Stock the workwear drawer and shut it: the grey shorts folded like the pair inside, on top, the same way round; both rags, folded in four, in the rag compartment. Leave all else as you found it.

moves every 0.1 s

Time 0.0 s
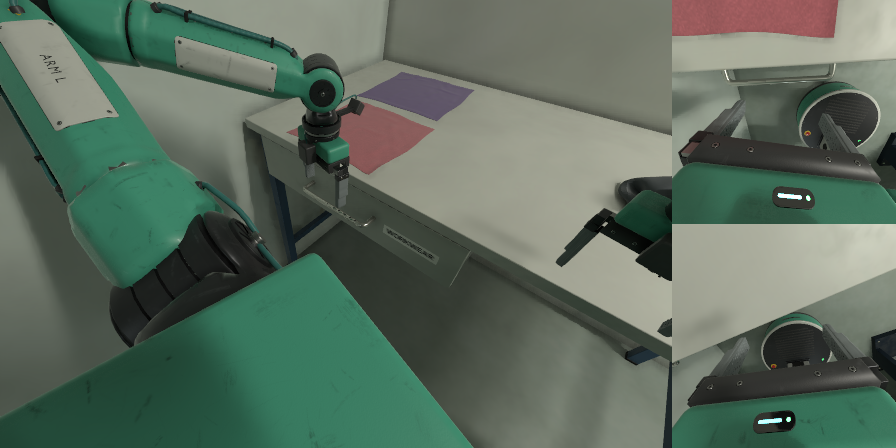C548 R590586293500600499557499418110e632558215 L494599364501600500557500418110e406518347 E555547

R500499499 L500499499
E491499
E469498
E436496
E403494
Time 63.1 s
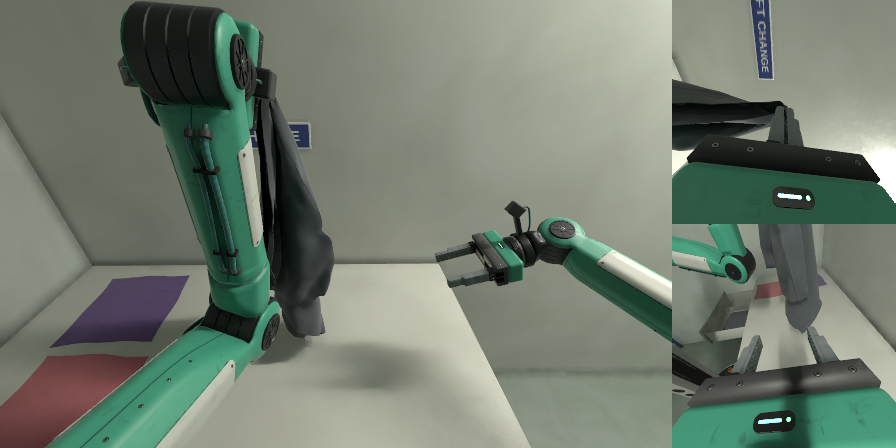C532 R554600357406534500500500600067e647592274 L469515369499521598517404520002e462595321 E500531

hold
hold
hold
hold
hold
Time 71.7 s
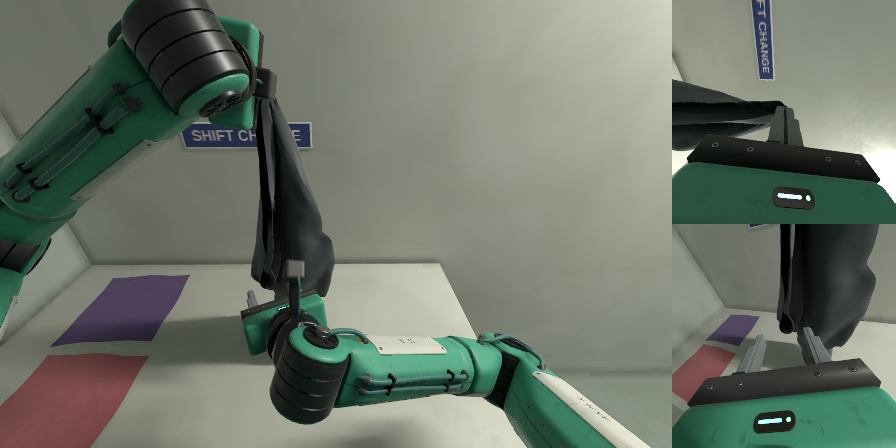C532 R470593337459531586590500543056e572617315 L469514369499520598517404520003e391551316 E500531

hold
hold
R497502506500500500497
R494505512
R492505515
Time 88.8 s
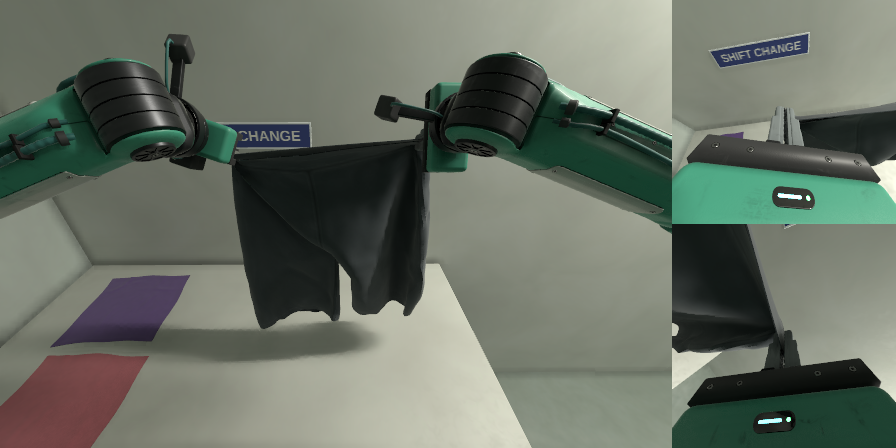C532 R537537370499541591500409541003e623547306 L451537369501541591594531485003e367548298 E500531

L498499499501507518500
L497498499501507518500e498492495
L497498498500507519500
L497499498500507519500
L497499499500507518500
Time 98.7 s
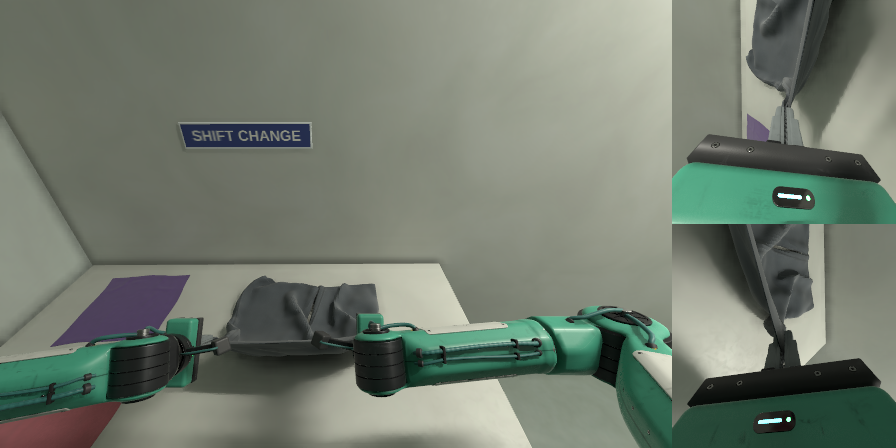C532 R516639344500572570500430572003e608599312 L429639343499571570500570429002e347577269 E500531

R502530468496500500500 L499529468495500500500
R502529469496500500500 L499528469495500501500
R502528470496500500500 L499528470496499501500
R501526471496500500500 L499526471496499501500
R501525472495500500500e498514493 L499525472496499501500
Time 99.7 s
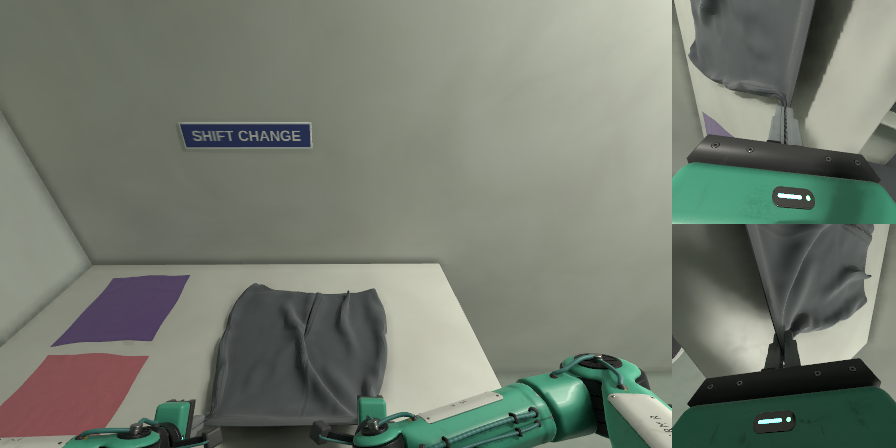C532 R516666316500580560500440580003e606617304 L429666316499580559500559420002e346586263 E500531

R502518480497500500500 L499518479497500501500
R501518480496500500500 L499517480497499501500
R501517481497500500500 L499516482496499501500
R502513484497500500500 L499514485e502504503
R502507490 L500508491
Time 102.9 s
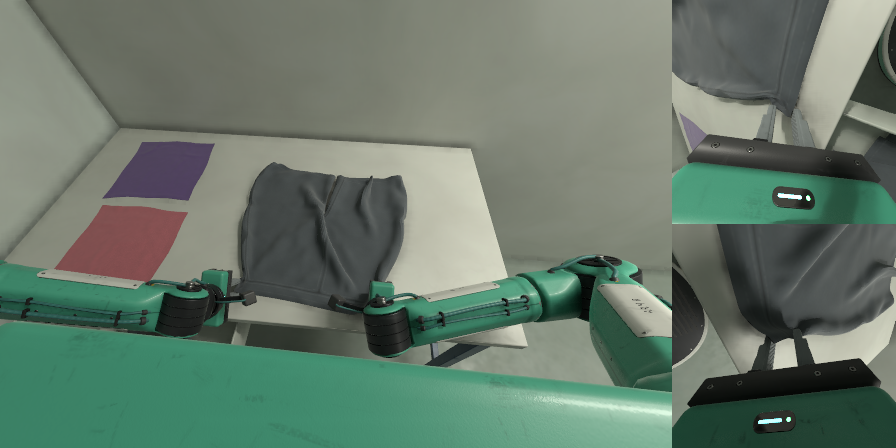C555 R524666308505584554508445583027e612614293 L437667316505584554492554416024e351580281 E506554

L503500500
hold
hold
hold
R500497487496500500500 L496494493495499501503
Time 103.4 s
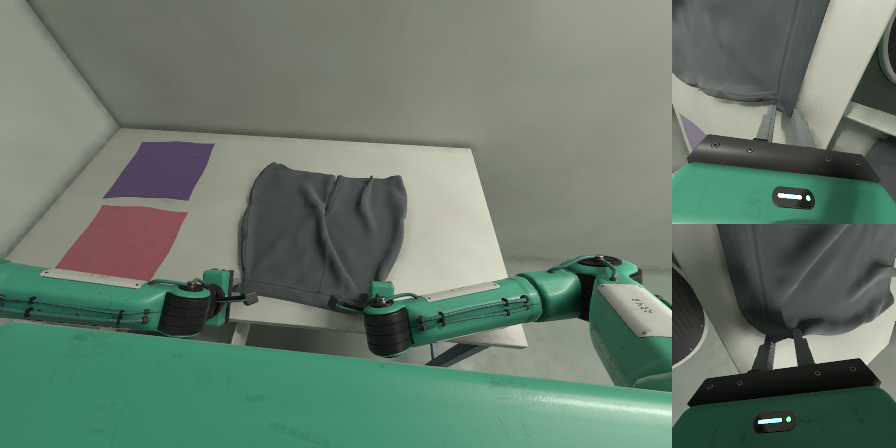C555 R524666307505584554508446584027e612614293 L437667316504584553492554416025e351581281 E506554

R499493476492500501503e499501499 L492489487489499501500
R500490477491500501500e501498500 L491485487487500501500
R501488485491501501503 L491483492488499501505
R504483497491506503500 L492480500490495499500
R506477507491511505504 L493476508491489497504
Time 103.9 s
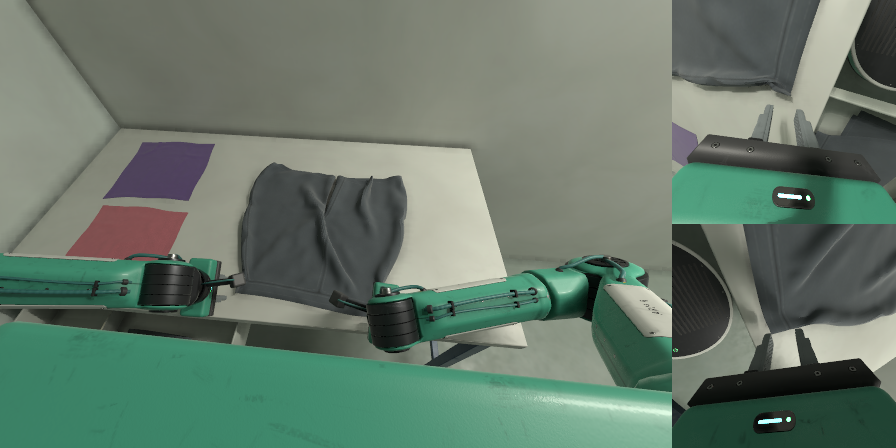C555 R524660300504592538515461591037e613613292 L432658313502594535498535406036e347572277 E506554

R509471518492513505500 L493471518492486497500
R512467526492514505503 L493469526493486497504
R513467532492514505500 L494470532493486497500
R513469535492514506504 L495472535493486497504
R512476535492514506500e510482505 L497478535493486497500
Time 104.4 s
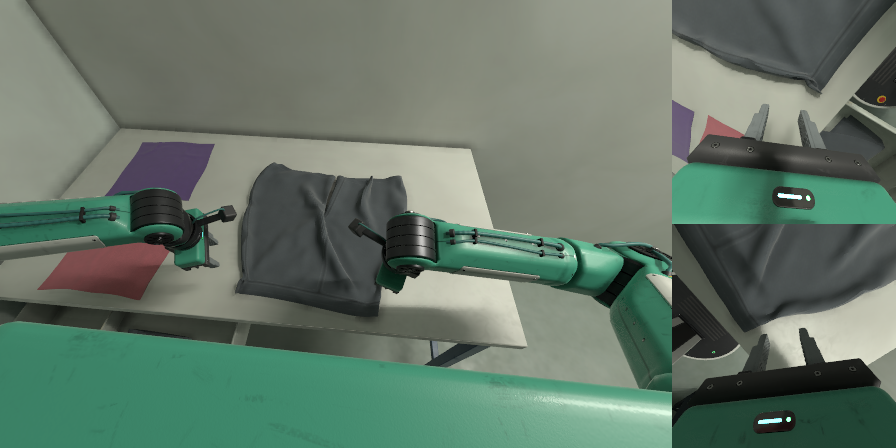C555 R530643316503597522542479588044e619606294 L428643329501598522525521405044e347565277 E506554

R511483533493514505503e506486505 L498485533494486497503
R510491531495515504500 L498492531495485498500
R509497530497516502503 L498497529497484499503e511499521
R508500529498516501500 L499500528498484499500e511498521
R508500529499516502503 L499500529498484499503e511500520
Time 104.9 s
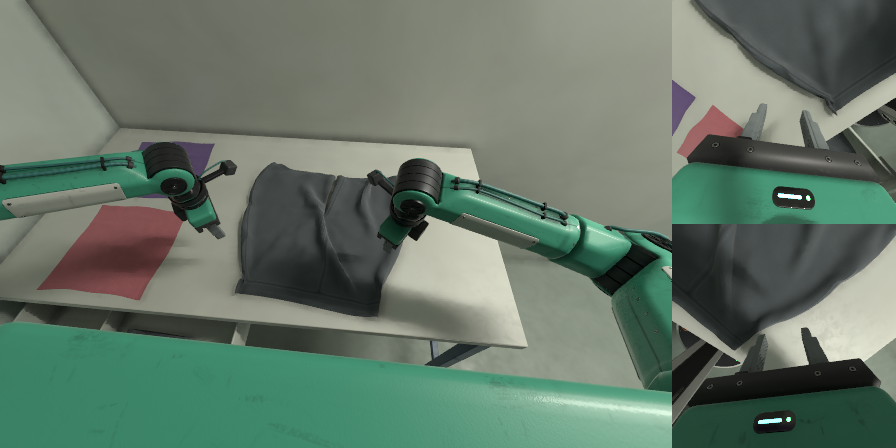C555 R535640334503599513566488574053e620601296 L427640346500599514552512415053e351563287 E506554

R508500529499517502500 L498500529498484500500
R508500529498517502503 L499500529498483500503
R508500529498516502500 L500501529498483499500
R508501530499516501503 L500500530499484499503
R508501530499517501500 L500501529499484499500
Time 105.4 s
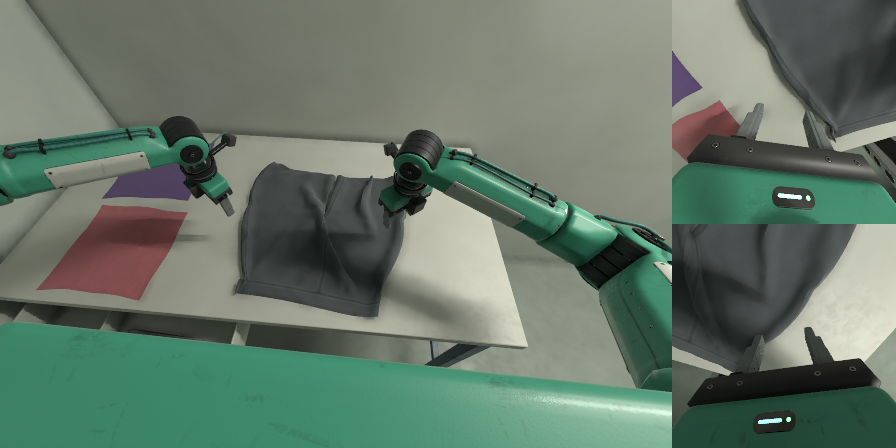C555 R538641350504600509586492550059e616602298 L426641362498600509576508435059e358565297 E506554

R507502530498517502503 L500502529498483499504
R507502530498516502500 L501502530498483499500
R506503530499516502503 L501503530498484499500
R507504530499517502500 L501504530498484499500e520503521
R506505529498517502503 L502504530499484499506e521503521
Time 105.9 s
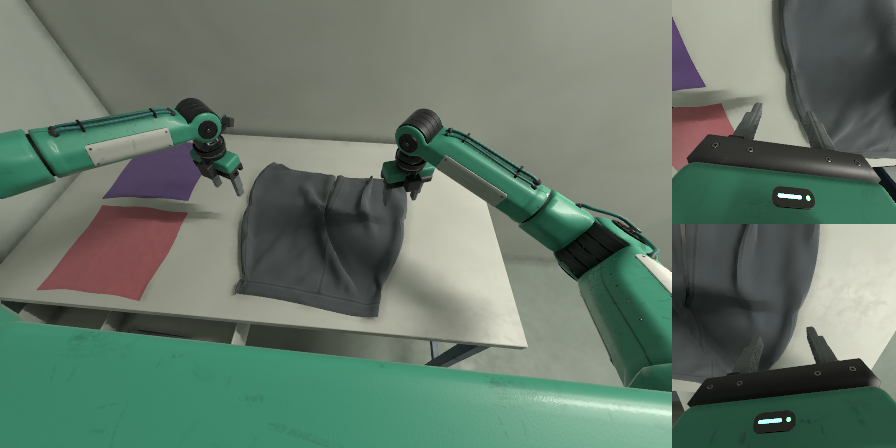C555 R542644367502600503598497520068e610602302 L426643379498600504592503461069e366568307 E506554

R506506530498517501500 L502505531499484499500e523504522
R504507531499516501503 L503506530498483499503
R504508531499516502500 L503507531498483499500
R504507528499515502500 L503507529499485500500
R503504517499510501500 L502504517500491500500
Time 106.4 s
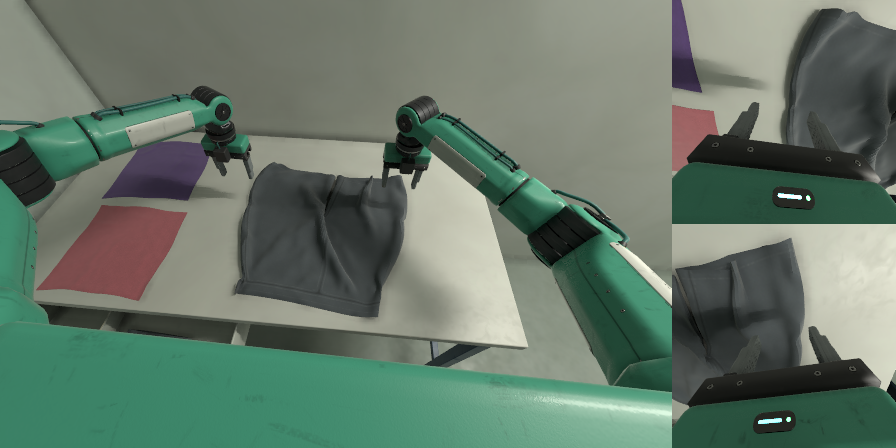C555 R543647383500600499600500491071e600601308 L428647395499600500599501490072e378571317 E506554

L501501504500497500500
hold
hold
R501500499
hold
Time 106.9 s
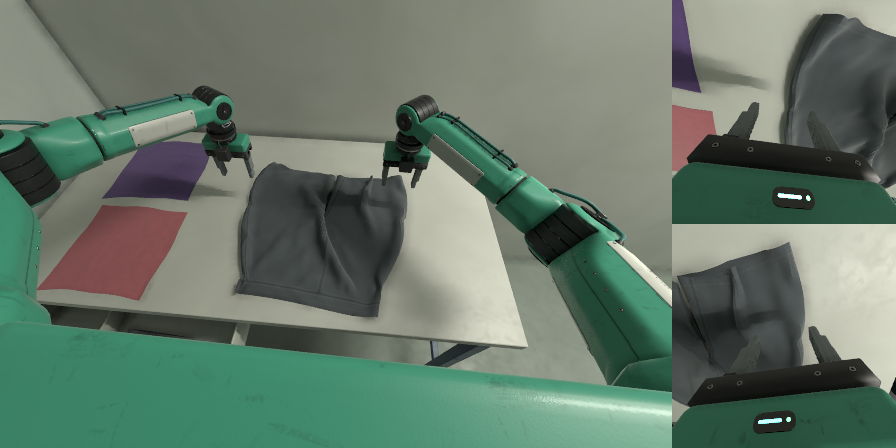C555 R544648384500600499599500490071e598601309 L428647395500600500600500491072e380571318 E506554

R501500500
R501500500
hold
hold
B501500500
B507498500
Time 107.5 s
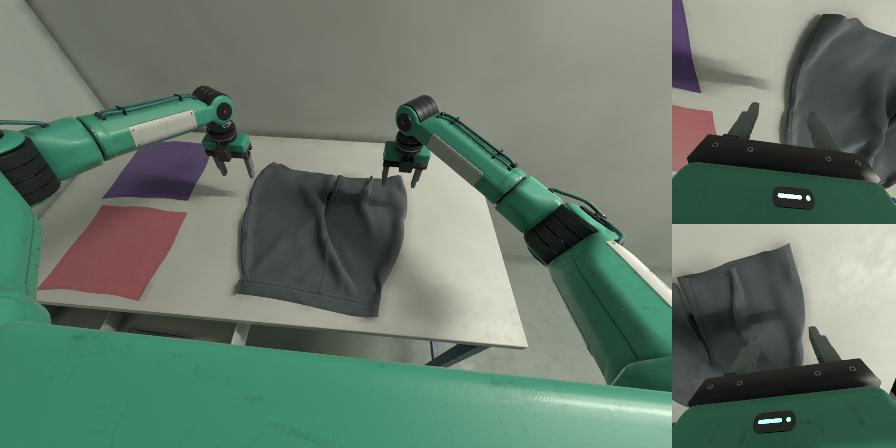C555 R544648384500600499599500490071e598601309 L428647395500600500600500490072e380571318 E506554

B518494500
B530491501
B538488501
B541487501
B539488501
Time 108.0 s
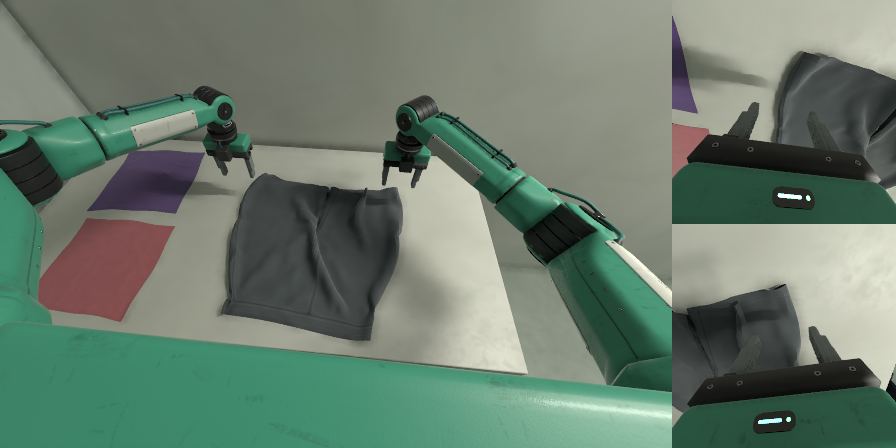C555 R544649384500600499599500490071e598601308 L428648396500600499600500490072e380571318 E506554

B531491501
B520494501
R499497496 B509497500
hold
hold
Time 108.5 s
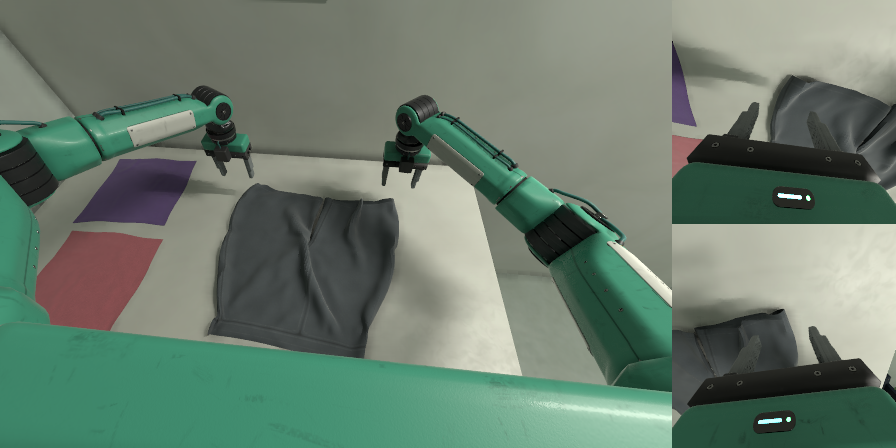C555 R544648384500600499599500490071e598601308 L427647395499600500600500490072e379571317 E506554

hold
hold
R499511498500499500497 L504511504500503500497
R497520495500498500500 L507520506500506500496
R496523495500497500497 L509524506500508500500
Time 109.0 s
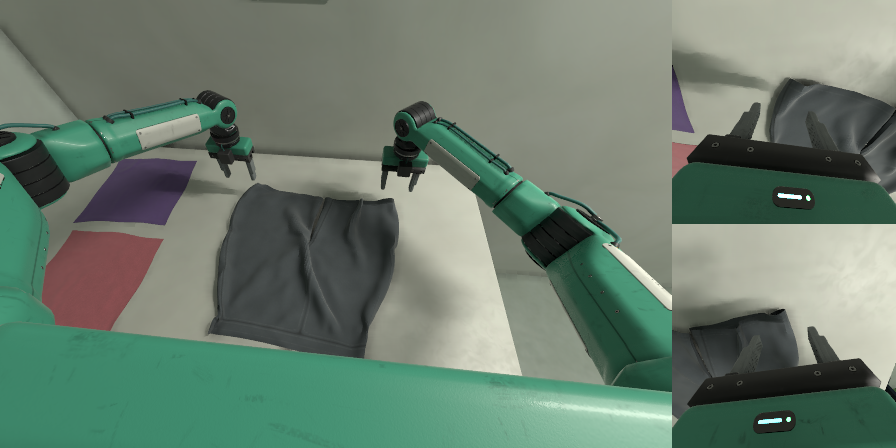C555 R543653383500600499600500491068e598603308 L429652397500600499599500486068e382574319 E506554

R496521497501497500493 L508522505500508500500
R497521497501498500500 L506521503501508500500
R499519497501498500500 L504519502501507500500
R500518498 L503518500500505500497
R500518499 L502517499500502500497
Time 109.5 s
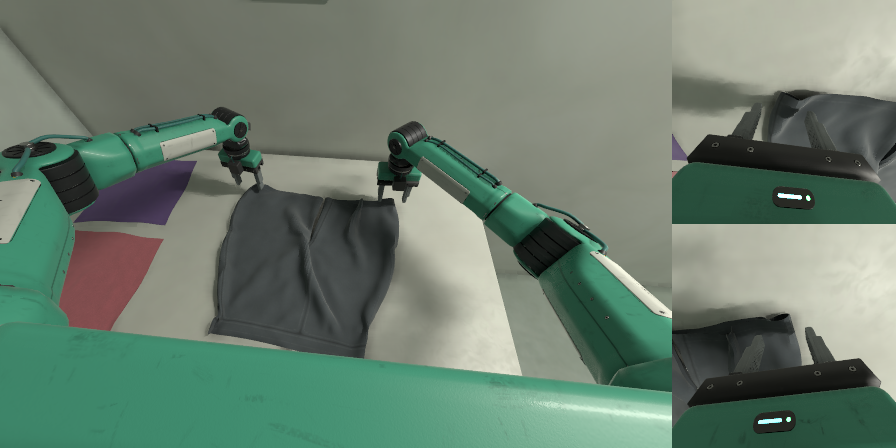C555 R541664383500600500600500496061e595607306 L432664399500600499596500473065e388580321 E506554

R500515499 L502515499
R500512499 L502512499e508505503
R500510499 L501510498
R500508498 L500507499
R500506499 L500505499
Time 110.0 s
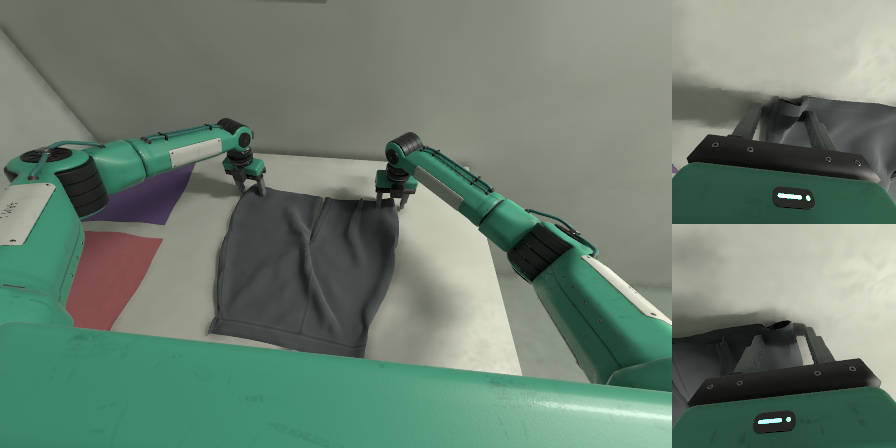C555 R541671382500600500600500496061e594610305 L432671399500600499596500473065e390583322 E506554

R500504499 L500504499
hold
L500504498
R501500500
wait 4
R500502499
R500503499
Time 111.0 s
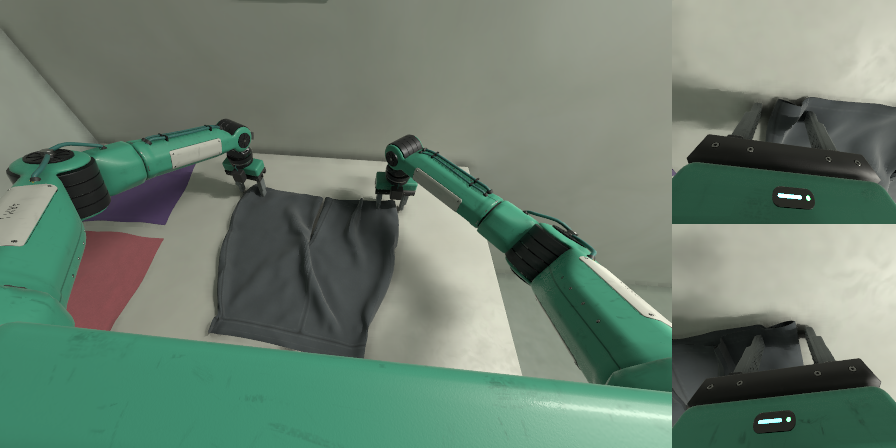C555 R541672383500600500600500496061e593610306 L432671400501600500596499473065e390583322 E506554

hold
hold
R501503499500500500460 L500504499500500501460
R501503499500500500460 L500504499500500501460
R501503499499500499460 L499504498500500502460
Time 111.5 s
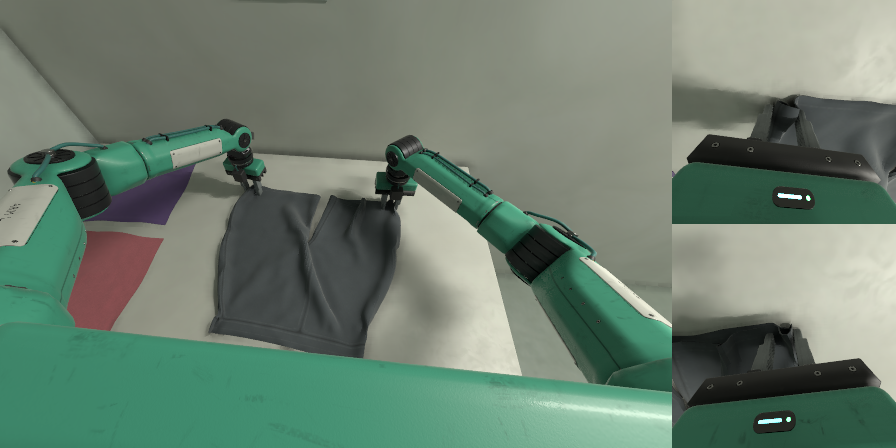C555 R541672383499600500600501496018e593610306 L432671400501600500596499473023e391583323 E506554

R501503499499500499490 L499504498500500502490
R502504499500500499495 L499504499500500501492
R501503499500500499491 L499504499500500501491
R502503499500500499495 L500504498500500501490
L500504498500500501495
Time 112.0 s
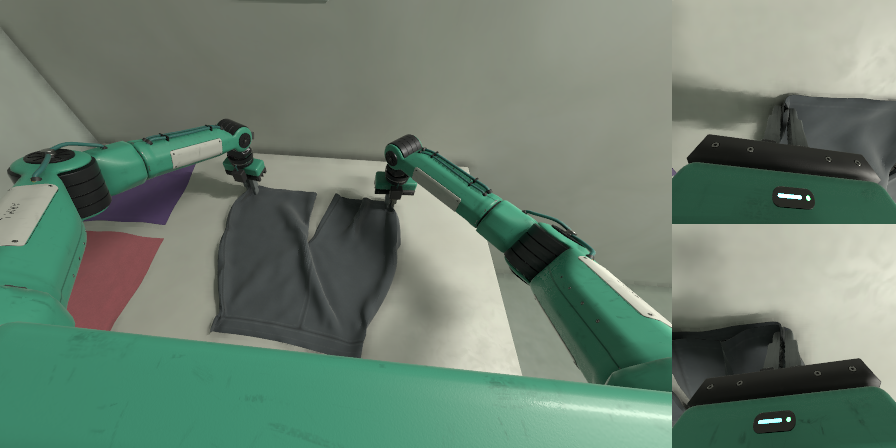C555 R541672383500600500600500496004e593610306 L432671400501600500596499473008e391583323 E506554

L500504498500500501495
R502504499
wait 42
R503498499 L498498499
R504492499 L497492500
R504490500 L496489501
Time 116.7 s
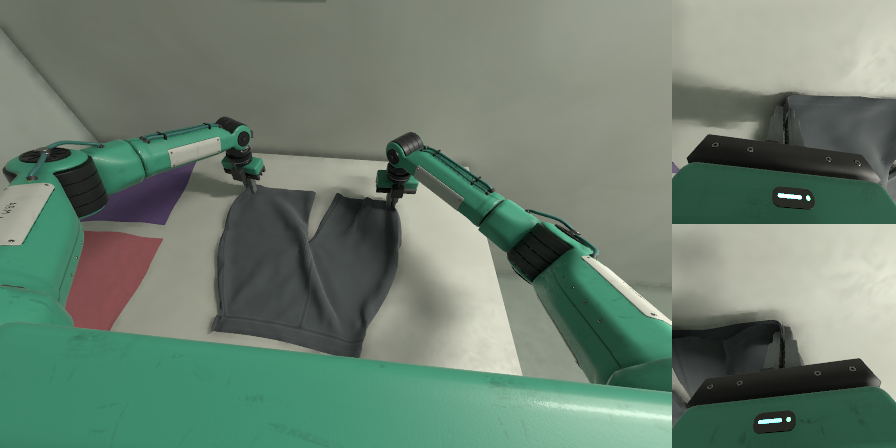C555 R542670383500600500600500496004e594610305 L431669400500600500596500473004e390582322 E506554

R504491499500501500500 L496489500500499500500
R506494497500504500500e503495501 L494494499500496500500
R508498497500507500500 L493497500500494500500
R510499498500508500500 L491499501500493500500
R512500498500508500500 L490499501500492501500
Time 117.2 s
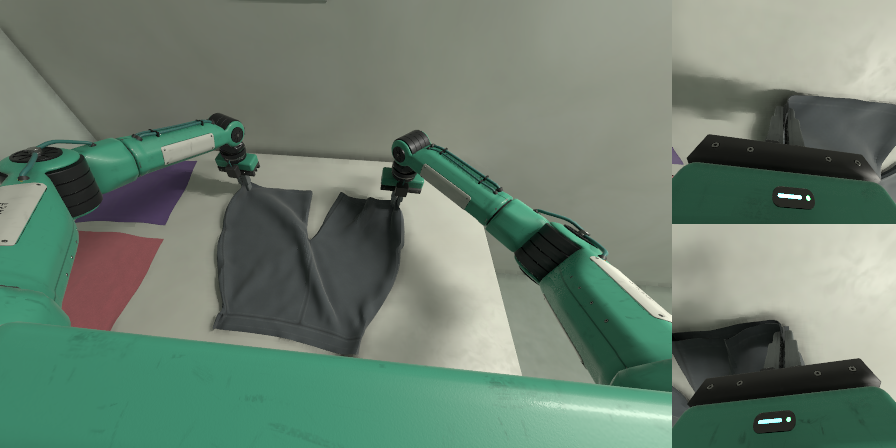C555 R545669382500600500599500486004e597609305 L427668400500600500598500482004e388581321 E506554

R514499498500508500500 L488499501500492501500
R514499497500508500500 L488499502500493500500
R510499498 L492499501501496500500
R504500499500502500500 L497499499501498500500
hold
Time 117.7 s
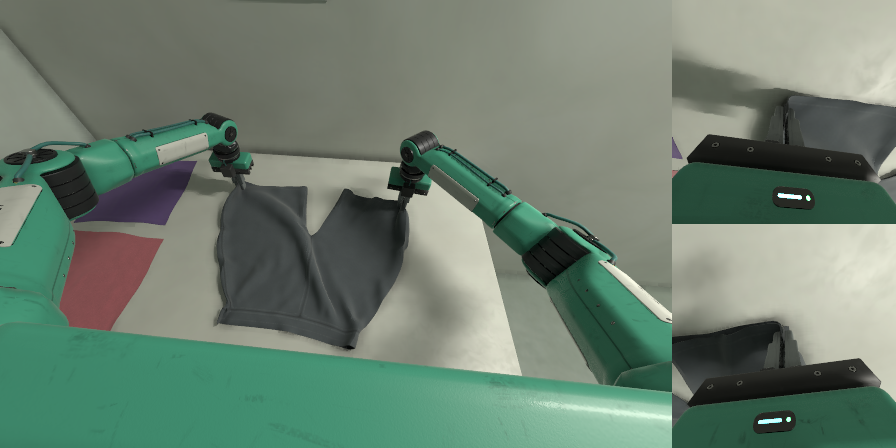C555 R550669382500600500597500477004e600609303 L423668401500600500600500491004e387582320 E506554

R500499499
hold
hold
R500498498
hold
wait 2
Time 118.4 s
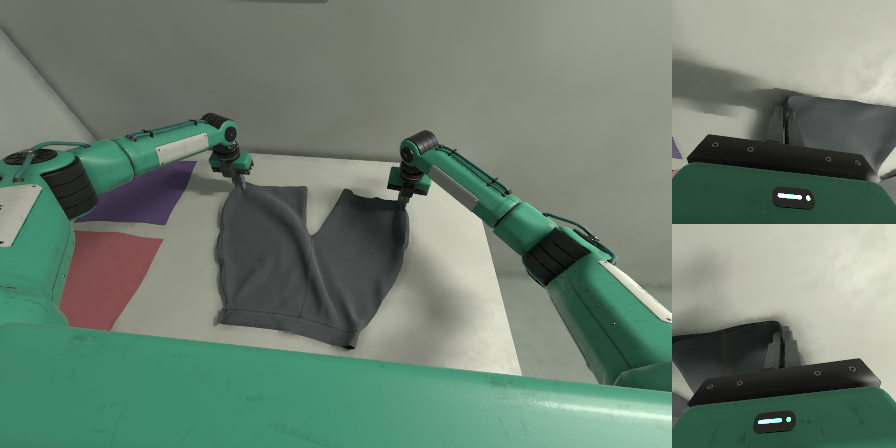C555 R550668382500600500597500477004e600609303 L423668401500600500600500490004e387582320 E506554

R498500499501499500500 L504500499
R496502500501497500500 L507501499
R495503501500497500500 L508502499
R495502501500497500500 L506501499
L504500499
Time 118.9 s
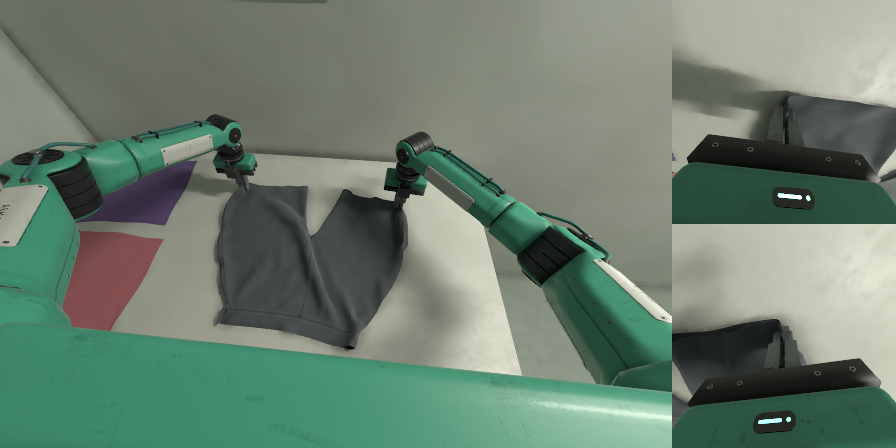C555 R547670382500600500598500482004e598610303 L425669401500600500600500490004e388582321 E506554

hold
hold
hold
R500500499500500500529
hold
hold
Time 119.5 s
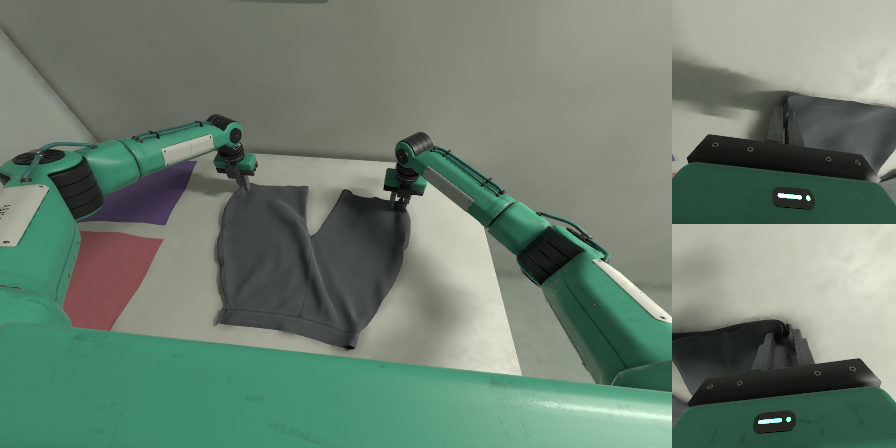C555 R547670382500600500598500482033e598610303 L426669401500600500600500490004e388582321 E506554

hold
hold
hold
R502483499
R504468498
R504465498
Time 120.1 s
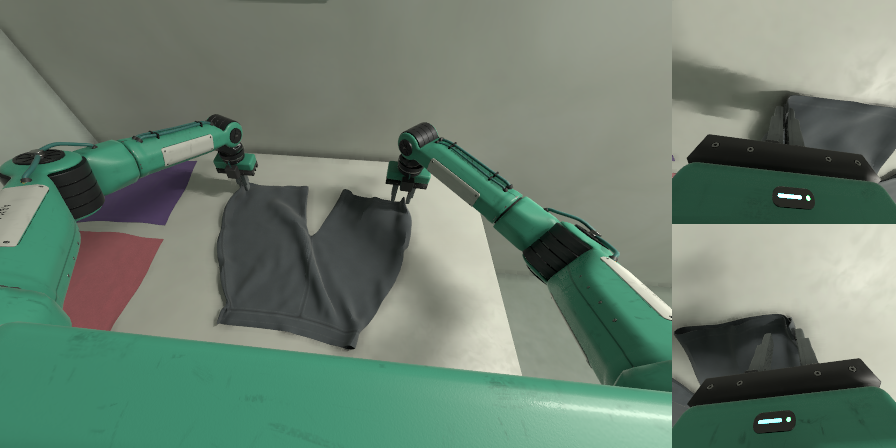C555 R548661382500600500598500482033e600608304 L426669401500600500600500490004e389582321 E506554

R502473497500500500496
R499479495500499501500
R496485490500498501497
R493489482499498500500e506498498
R490490474499498500496
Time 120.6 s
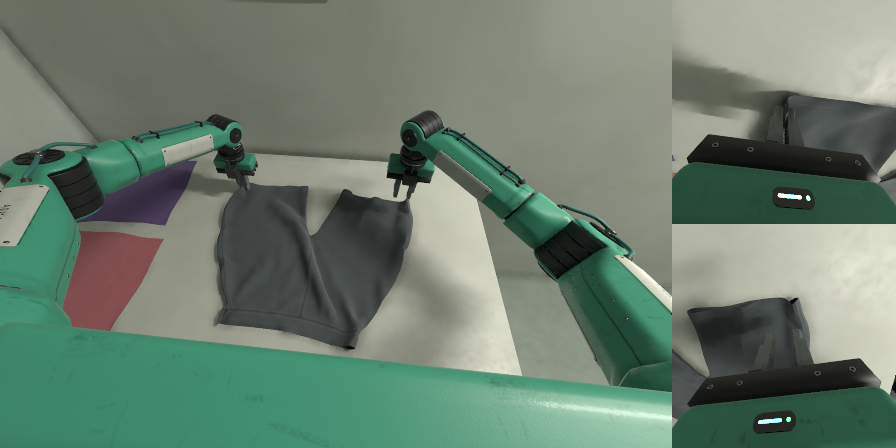C555 R546652376500600500599500484022e603605304 L426669401500600500600500490004e388582321 E506554

R487490468500498500500
R484491462500498500496
R482492458
R481494456500498500497
R481495455e504507492
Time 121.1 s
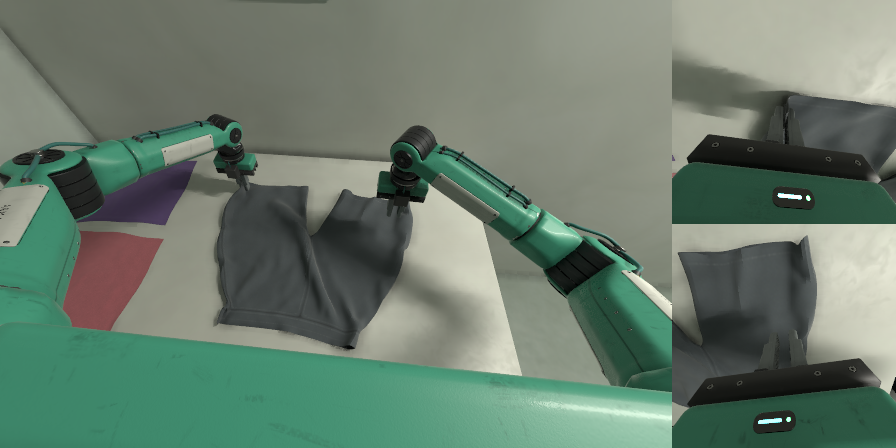C555 R537648355500600501599500488015e608610298 L426669401500600500600500490004e388582321 E506554

R480496455499498500496e507497498
R480497456499498500500e505497499
R482498459499498500500e503498500
R482499461499498500500e501498501
R483499463500498500500e501492505
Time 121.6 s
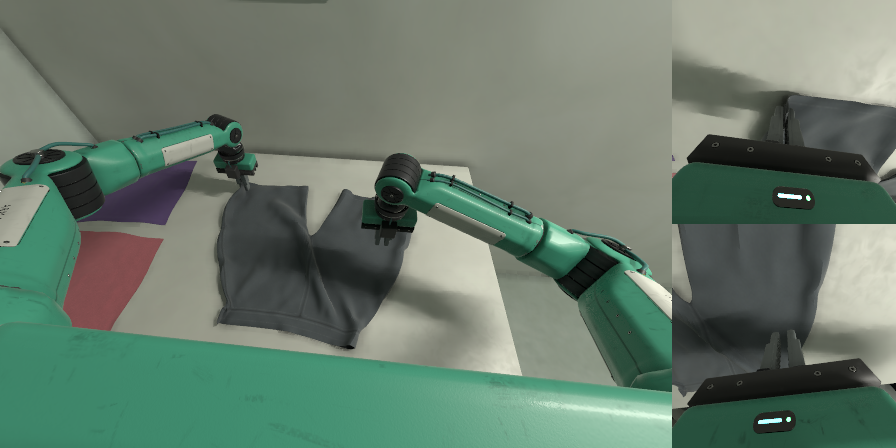C555 R526647333500600500600500491011e611609297 L426669401500600500600500490004e389583321 E506554

R483501463500498500500e499497503
R483502463499498501497e494505500
R482503463499498501500e492506501
R482504463500498500500e492498506
R482505462500498500500e490500506
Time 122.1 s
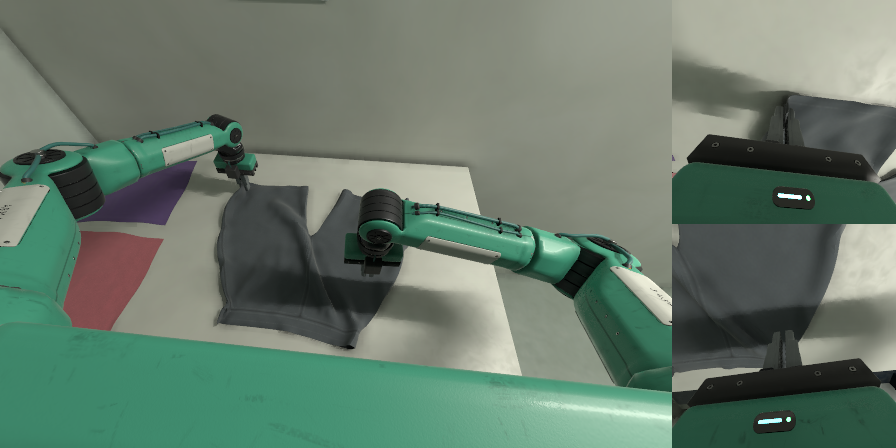C555 R517649314500600501600500495006e608609299 L426669401500600500600500490004e389583321 E506554

R482506462499498500494e487508502
R482507462499498500500e485510502
R481508462500498500500e484502508
R482509462500498500500e482504507
R483509464e481511501
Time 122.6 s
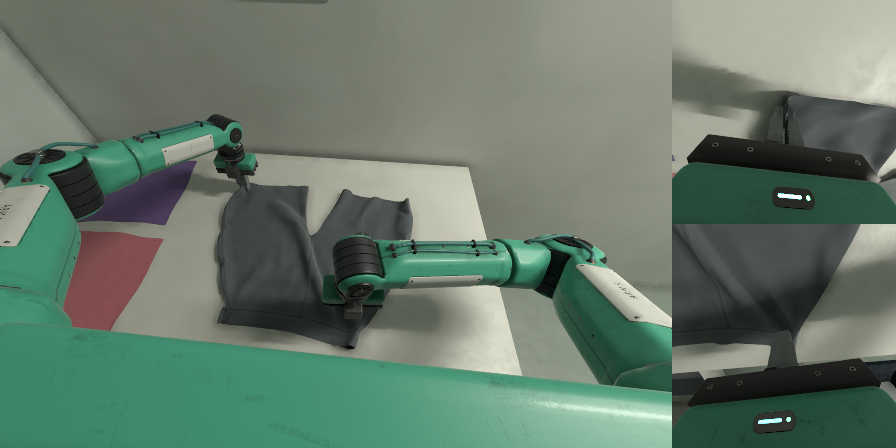C555 R507654294500600500600500499000e599612301 L426669401500600500600500490004e389582321 E506554

R489506477
R497501491
hold
hold
hold
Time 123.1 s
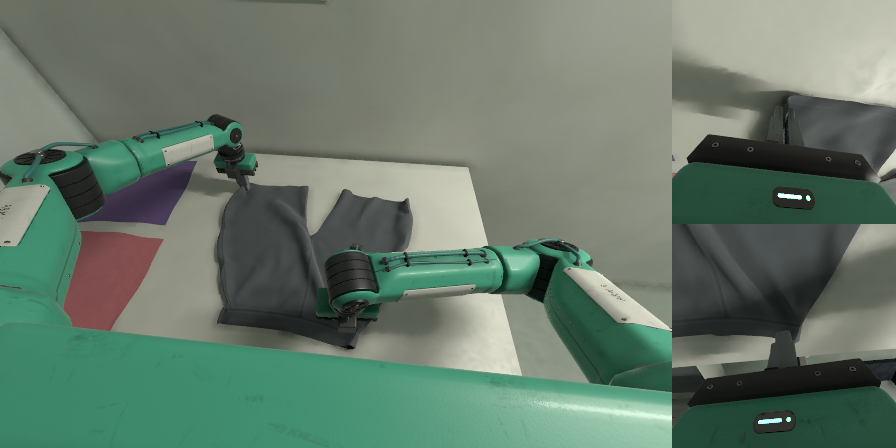C555 R505655290500600500600500499000e596615301 L426669402500600500600500490004e389583321 E506554

R500500499500499500500
L501499498e505494506
R501499499 Le505485507
L501498499500500500500e507481509
Le509481510
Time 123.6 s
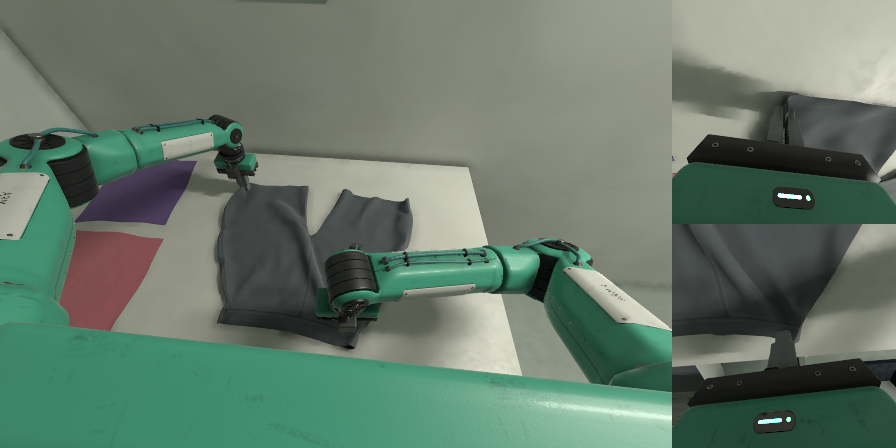C555 R505655290500600500600500499000e596615301 L426669401500600500600500490004e390577323 E506554

Le510482510
L500499498e511482510
Le513481510
Le514481509
Le515483509
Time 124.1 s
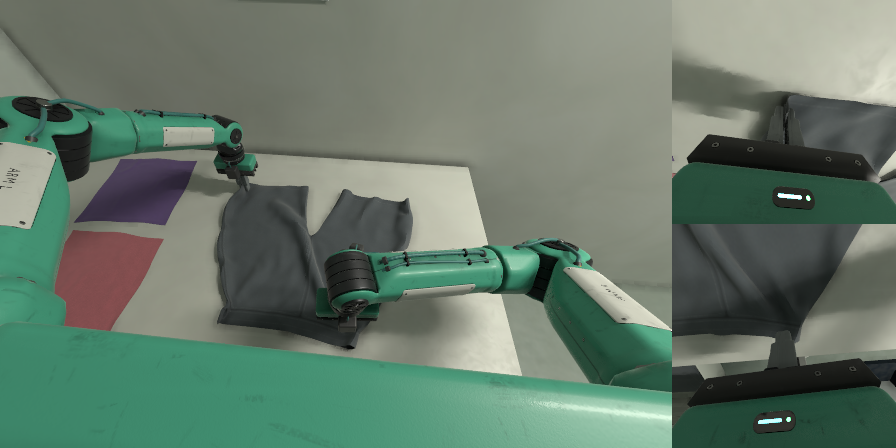C555 R505655290500600500600500499000e596615301 L426669401500600500600500490004e394565328 E506554

Le516486509
L500498499e512491506
Le508497504
hold
hold
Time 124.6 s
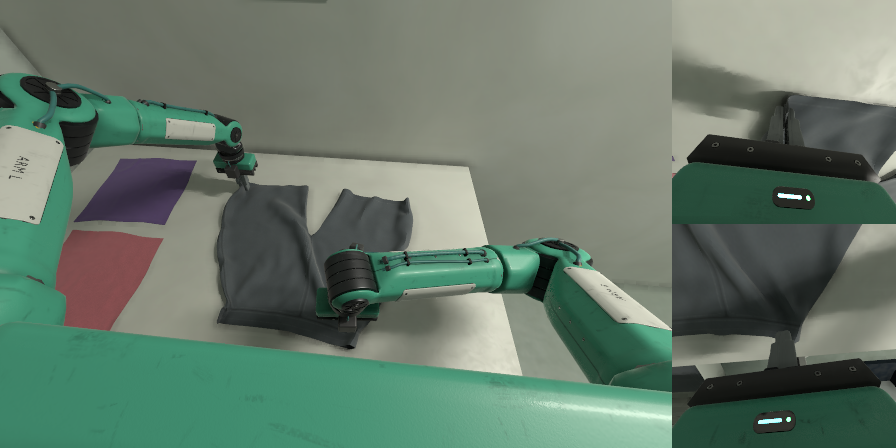C555 R505654290500600500600500499000e596615301 L426669402500600500600500490004e398559330 E506554

hold
R498499500500500501514
R485496501500500501508
R470493502500500502503e472499511
R462493503501500503500e466488519
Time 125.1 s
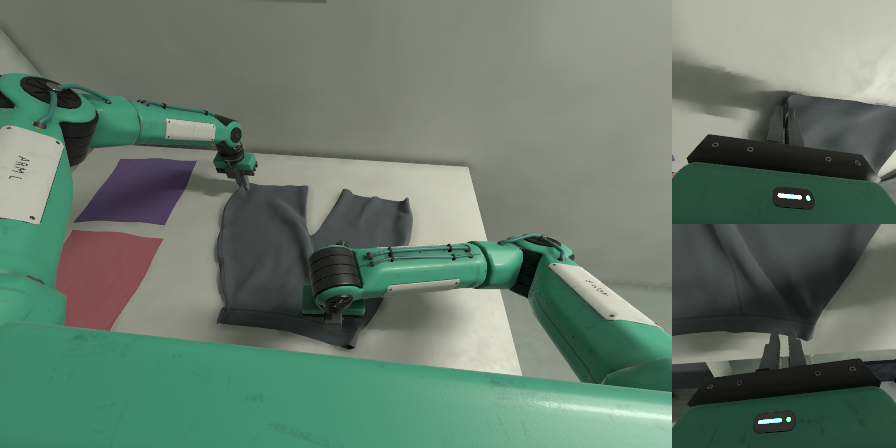C555 R496653291498600500600502499013e589615303 L426669402500600500600500490004e398560330 E506554

R461494504501500503507e466486519
R461495504e465493513
R461496504500500503506e465499506
R461497504500500503500e466500504
R460498503500500503507
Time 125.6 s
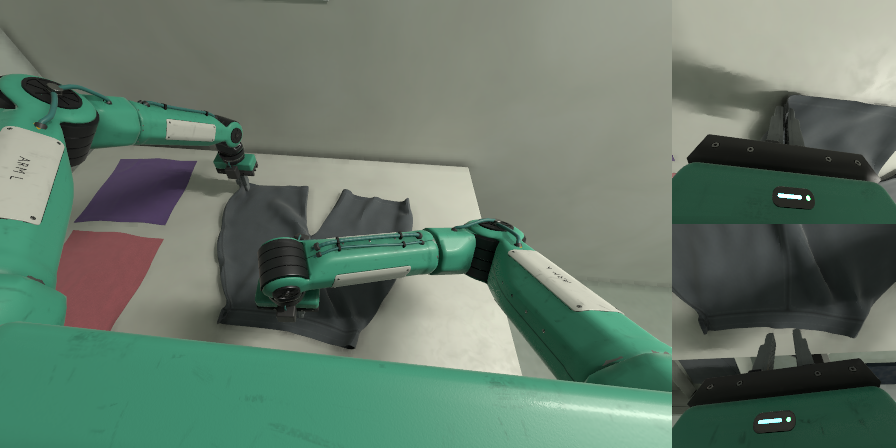C555 R475651293494600500600506499033e570612310 L426669401500600500600500490004e398560330 E506554

R459498504501500503500
R459499504501500503507
R458500504501500504500
R457502504500500504507
R457504504500500504500
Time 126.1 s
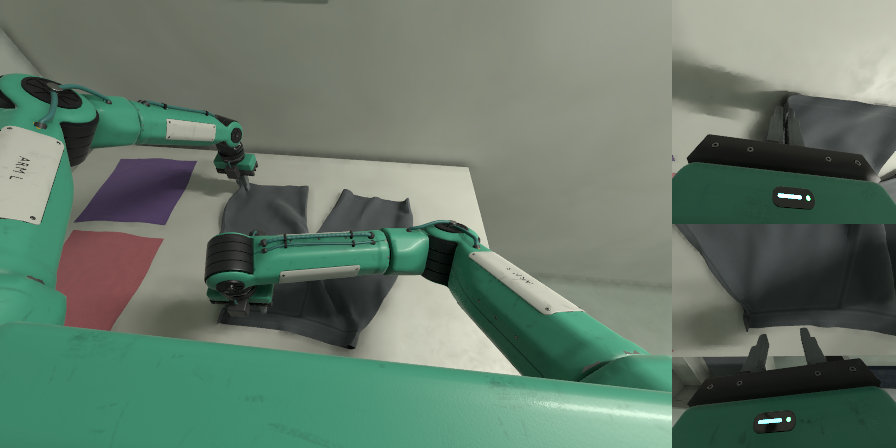C555 R451652296489599500599511499047e550612309 L426669401500600500600500490004e399560330 E506554

R456506504501500505508e466497495
R455508504501499505500
R457509504501500504500
R474506502501500503500
R492501500
